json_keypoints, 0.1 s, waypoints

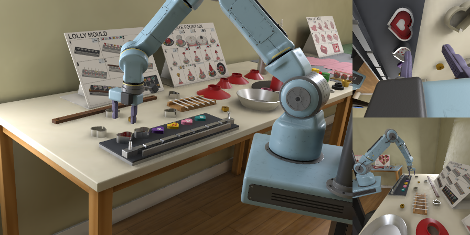R 558 15 852, 0 0 -100, 97 -23 0, 58. Base. Camera 145 1149 1303, 22 -91 -34, -96 -26 7
{"arm": {"points": [557.6, 14.7, 972.3, 520.2, 23.8, 852.2, 595.9, 6.0, 852.4]}, "base": [0.0, 0.0, 0.000]}

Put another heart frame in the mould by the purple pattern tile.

{"arm": {"points": [582.2, 20.3, 972.2, 547.6, 36.9, 852.0, 618.0, 3.7, 852.3]}, "base": [-0.1, -0.2, 0.000]}
